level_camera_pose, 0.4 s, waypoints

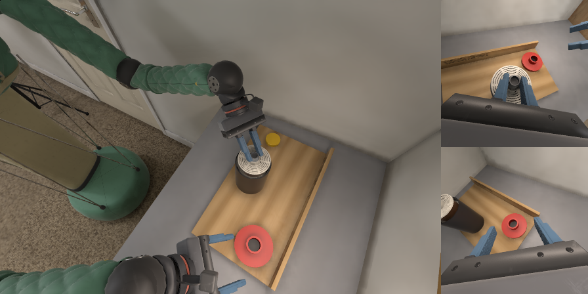R -6 518 3, 71 68 18, 25 0 -97, 80. L 58 511 254, 34 67 -66, -89 -1 -46, 23. Camera 719, -6 88 48, 100 6 0
R499629251571568518525500403080 L515628314534567434411499454023

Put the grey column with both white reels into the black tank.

L514638314534567434411499454000
